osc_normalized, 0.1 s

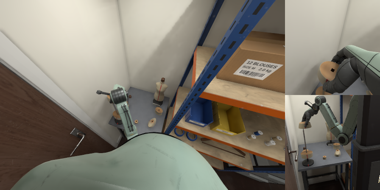R 419 383 402, -9 44 -89, 98 20 0, 69, tips 20 11 149, 27 97 150, 5 99 150, -16 94 145. Base. Head 21 52. Camera 100 27 975, 57 22 -79, 36 -93 0

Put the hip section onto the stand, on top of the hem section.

[-0.021, 0.034, -0.001, 0.000, 0.000, 0.000, 0.06, 0.000, 0.000, 0.000, 0.000, 0.000, 0.000, 0.000, 0.000, 0.000, 0.000, 0.000, 0.000, 0.000, 0.000, 0.000, 0.000, 0.000]
